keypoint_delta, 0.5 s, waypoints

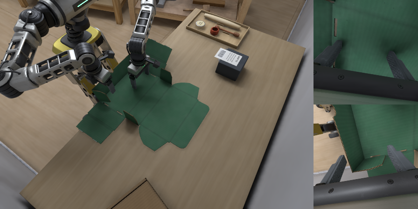R -229 709 554, 8 99 12, 83 0 -56, 88. L -79 782 649, 1 100 0, -54 0 -84, 96. Base. Camera 1696, 0 84 54, 100 0 0

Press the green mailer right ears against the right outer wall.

R549471420496500497496501498 L499493497496500496501500504 B500500500
